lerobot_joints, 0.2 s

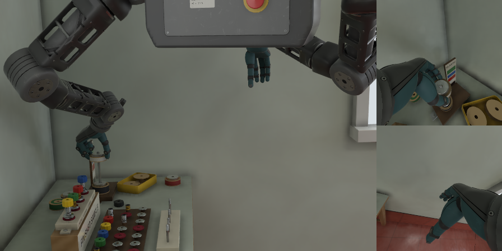R joints 42 2 -56 96 5 -96 56, 525 74 367, 0 0 -100, 100 0 0, 96, tips 15 -12 123, 21 106 124, 4 106 125, -13 107 122. L joints -30 44 3 102 -3 -62 122, 368 557 142, 38 -2 -92, -3 -100 1, 49, tips 16 -12 125, 24 -76 125, 6 -76 125, -10 -42 56. Torso joints 595. Base. Camera -1081 -275 591, 92 33 -21, 33 -94 -3
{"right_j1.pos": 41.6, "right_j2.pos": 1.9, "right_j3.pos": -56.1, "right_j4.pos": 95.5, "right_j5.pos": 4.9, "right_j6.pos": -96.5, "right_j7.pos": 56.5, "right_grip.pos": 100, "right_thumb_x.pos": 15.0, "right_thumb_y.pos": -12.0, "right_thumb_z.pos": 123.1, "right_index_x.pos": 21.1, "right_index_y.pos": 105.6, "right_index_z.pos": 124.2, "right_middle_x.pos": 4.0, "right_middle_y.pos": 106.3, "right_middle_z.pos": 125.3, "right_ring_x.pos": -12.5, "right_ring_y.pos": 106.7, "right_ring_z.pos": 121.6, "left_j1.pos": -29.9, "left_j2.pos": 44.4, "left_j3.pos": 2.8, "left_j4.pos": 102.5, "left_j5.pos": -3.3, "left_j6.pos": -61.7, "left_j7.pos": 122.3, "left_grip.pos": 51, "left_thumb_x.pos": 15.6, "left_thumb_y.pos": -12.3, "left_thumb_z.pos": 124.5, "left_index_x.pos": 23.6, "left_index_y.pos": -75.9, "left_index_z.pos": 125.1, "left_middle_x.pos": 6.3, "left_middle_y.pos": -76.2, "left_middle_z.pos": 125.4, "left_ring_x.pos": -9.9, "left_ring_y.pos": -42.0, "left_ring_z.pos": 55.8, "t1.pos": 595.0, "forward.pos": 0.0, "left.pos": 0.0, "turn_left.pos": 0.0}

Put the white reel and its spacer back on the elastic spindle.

{"right_j1.pos": 41.5, "right_j2.pos": 1.9, "right_j3.pos": -56.1, "right_j4.pos": 95.5, "right_j5.pos": 4.8, "right_j6.pos": -96.4, "right_j7.pos": 56.5, "right_grip.pos": 100, "right_thumb_x.pos": 14.9, "right_thumb_y.pos": -12.0, "right_thumb_z.pos": 123.1, "right_index_x.pos": 21.1, "right_index_y.pos": 105.6, "right_index_z.pos": 124.2, "right_middle_x.pos": 3.9, "right_middle_y.pos": 106.3, "right_middle_z.pos": 125.3, "right_ring_x.pos": -12.6, "right_ring_y.pos": 106.7, "right_ring_z.pos": 121.6, "left_j1.pos": -26.9, "left_j2.pos": 42.6, "left_j3.pos": -0.5, "left_j4.pos": 97.3, "left_j5.pos": -6.1, "left_j6.pos": -58.7, "left_j7.pos": 123.7, "left_grip.pos": 36, "left_thumb_x.pos": 16.2, "left_thumb_y.pos": -24.8, "left_thumb_z.pos": 123.3, "left_index_x.pos": 23.0, "left_index_y.pos": -69.9, "left_index_z.pos": 124.2, "left_middle_x.pos": 6.3, "left_middle_y.pos": -70.3, "left_middle_z.pos": 124.3, "left_ring_x.pos": -9.9, "left_ring_y.pos": -42.0, "left_ring_z.pos": 55.8, "t1.pos": 595.4, "forward.pos": -0.1, "left.pos": 0.0, "turn_left.pos": 0.0}
